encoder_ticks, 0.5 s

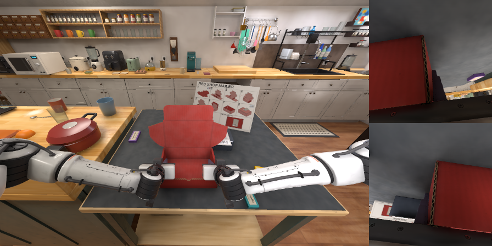R joints 83 34 -117 116 15 -73 109, 541 -134 25, 78 0 -62, 1 100 0, 10. L joints 81 29 -115 112 16 -76 108, 546 100 26, 79 0 -61, 0 100 0, 10. Torso joints 394. Base. Head 0 34. Camera 152 0 520, 83 0 -56, 0 -100 0
2992,2439,715,3366,2219,1215,3284,10,2971,2373,745,3327,2232,1184,3276,10,394,0,0,2048,2047,2439

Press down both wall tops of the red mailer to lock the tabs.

2950,2421,699,3331,2154,1209,3317,9,2934,2360,725,3296,2170,1194,3304,9,390,0,0,2048,2047,2439
